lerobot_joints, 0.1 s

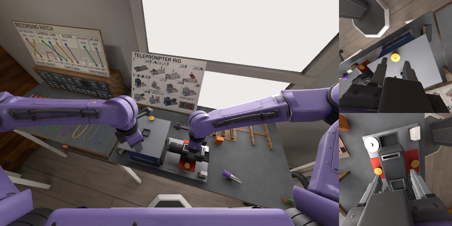R joints 118 34 50 127 -64 -69 -153, 366 -110 958, -1 0 -100, -96 28 1, 69. L joints 121 50 66 135 -48 -92 -128, 343 135 1057, 0 0 -100, 82 57 0, 39. Torso joints 821. Base. Head 0 52. Camera 126 0 1530, 62 0 -78, 0 -100 0
{"right_j1.pos": 118.4, "right_j2.pos": 34.4, "right_j3.pos": 50.0, "right_j4.pos": 127.0, "right_j5.pos": -64.3, "right_j6.pos": -68.5, "right_j7.pos": -152.7, "right_grip.pos": 73, "left_j1.pos": 120.9, "left_j2.pos": 50.4, "left_j3.pos": 66.5, "left_j4.pos": 135.2, "left_j5.pos": -48.0, "left_j6.pos": -92.4, "left_j7.pos": -128.2, "left_grip.pos": 42, "t1.pos": 820.5, "forward.pos": 0.0, "left.pos": 0.0, "turn_left.pos": 0.0, "pan.pos": 0.0, "tilt.pos": 51.5}

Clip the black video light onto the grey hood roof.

{"right_j1.pos": 124.6, "right_j2.pos": 35.5, "right_j3.pos": 51.1, "right_j4.pos": 128.0, "right_j5.pos": -56.1, "right_j6.pos": -71.2, "right_j7.pos": -147.9, "right_grip.pos": 73, "left_j1.pos": 120.9, "left_j2.pos": 50.3, "left_j3.pos": 66.5, "left_j4.pos": 135.1, "left_j5.pos": -47.9, "left_j6.pos": -92.4, "left_j7.pos": -128.2, "left_grip.pos": 42, "t1.pos": 820.5, "forward.pos": 0.0, "left.pos": 0.0, "turn_left.pos": 0.0, "pan.pos": 0.0, "tilt.pos": 51.5}
